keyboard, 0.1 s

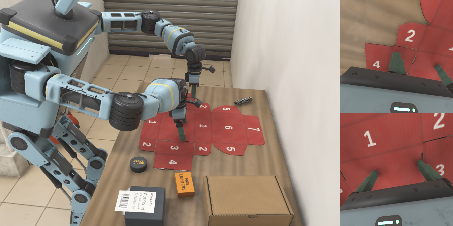R 63 782 994, 18 98 -2, -9 0 -100, 109. L 119 754 1221, 0 100 -7, -11 -7 -99, 0. Base. Camera 799, 0 58 82, 100 -1 0

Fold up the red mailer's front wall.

L> a21 r1 s7 k2
